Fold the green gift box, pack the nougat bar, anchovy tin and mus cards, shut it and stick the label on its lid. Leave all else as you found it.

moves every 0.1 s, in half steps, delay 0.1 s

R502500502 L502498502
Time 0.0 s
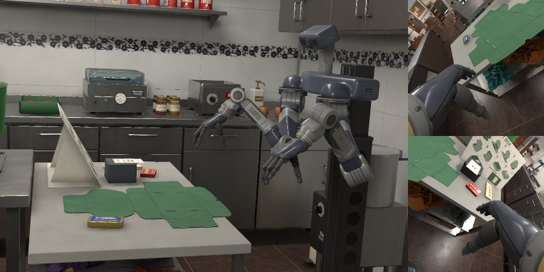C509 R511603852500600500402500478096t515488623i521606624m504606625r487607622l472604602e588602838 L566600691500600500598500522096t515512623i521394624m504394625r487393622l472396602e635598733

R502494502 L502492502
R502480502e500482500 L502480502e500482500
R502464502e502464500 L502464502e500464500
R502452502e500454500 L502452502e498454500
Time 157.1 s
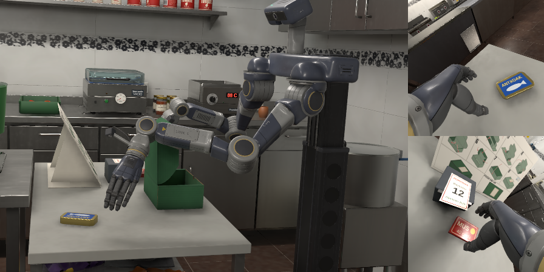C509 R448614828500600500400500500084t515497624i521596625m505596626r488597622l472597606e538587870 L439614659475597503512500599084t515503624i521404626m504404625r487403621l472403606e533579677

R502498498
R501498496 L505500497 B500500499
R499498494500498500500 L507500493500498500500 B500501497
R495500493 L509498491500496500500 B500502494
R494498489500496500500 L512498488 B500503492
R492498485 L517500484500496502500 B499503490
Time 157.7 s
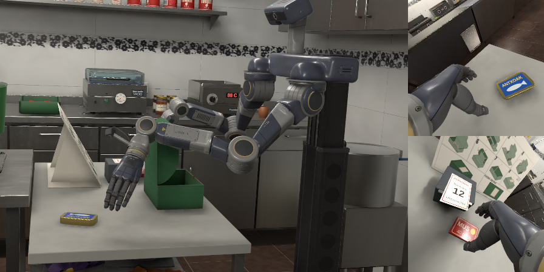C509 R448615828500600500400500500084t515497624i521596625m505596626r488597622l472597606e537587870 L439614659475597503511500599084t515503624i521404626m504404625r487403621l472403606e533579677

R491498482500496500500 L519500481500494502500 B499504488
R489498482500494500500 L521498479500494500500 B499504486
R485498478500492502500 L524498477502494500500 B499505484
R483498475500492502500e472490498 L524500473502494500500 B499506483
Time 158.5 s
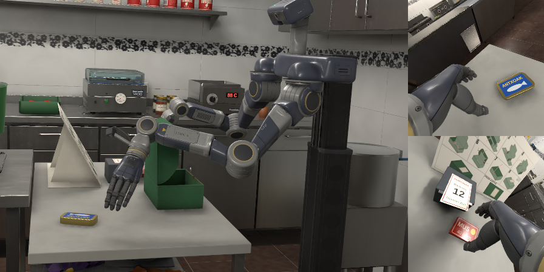C509 R448614828500600500400500499084t515497624i521596625m505596626r488597622l472597606e538584869 L439614659474597503511500599084t515503624i521404626m504404625r487403621l472403606e533582673

R478498468500492502500 L531500466500490500500 B499507477
R478500468500490502500 L531498466500490500500 B499507477
R478500468500490500500 L531498466500490500500 B499507477
R479498466500490500500 L534500465500490500500 B499507477
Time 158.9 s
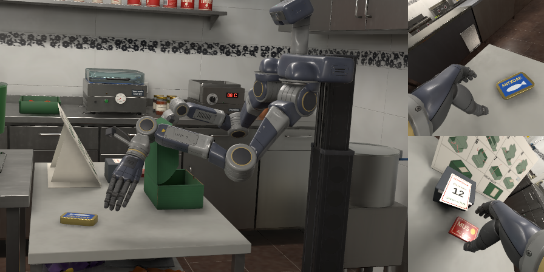C509 R448615828500600500400500499084t515497624i521596625m505596626r488597622l472597606e540583868 L439614659474597503511500599084t515503624i521404626m504404625r487403621l472403606e531584671

R478498468500492500500 L533500467500492500500 B499508477
R478498468500492500500 L531498466500492500500 B499508477
R478498468500490502500 L529498466500490500500 B499507478
R480498471500492502500e471488494 L529498470500492500500 B499506479
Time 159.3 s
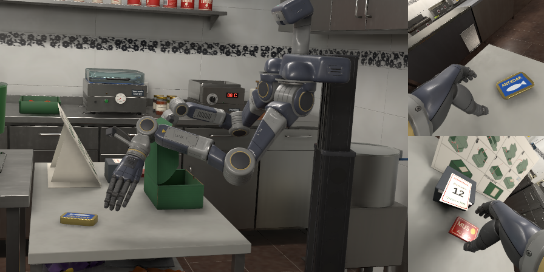C509 R448615828501600500400501500084t515497624i521596625m505596626r488597622l472597606e541581866 L439614659474597503512500599084t515503624i521404626m504404625r487403621l472403606e531587670

R482498473500492500500 L528498474500492500500 B499506480
R483500477500492500500 L526500474498492500500e514500488 B499506481
R485500478500494502500 L524500475498494500500 B499506483
R485498478500494502500 L522500477500494500500 B499505485
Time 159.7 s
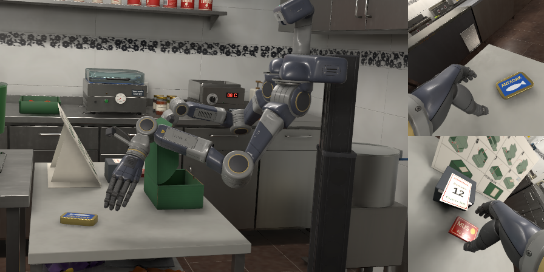C509 R449615828501600500400501499084t515497624i521596625m505596626r488597622l472597606e543579865 L439614659474597503512500599084t515503624i521404626m504404625r487403621l472403606e529589669

R489498480500494500500 L519498481500494500500 B499504487
R490498484500496500500 L517498482500496500500 B499503488
R492498489500498500500 L514498488500496500500 B500503490
R493498491500498500500 L511498492 B500503493
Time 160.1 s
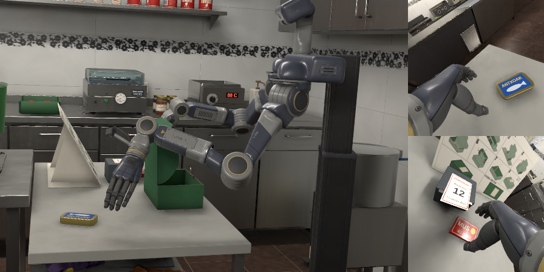C509 R449615828500600500400500500084t515497624i521596625m505596626r488597622l472597606e544578864 L439614659474597503512500599084t515503624i521404626m504404625r487403621l472403606e529590668

R497500495500498500500 L507500493 B500502495
R501500496 L505500495
R502498498
hold
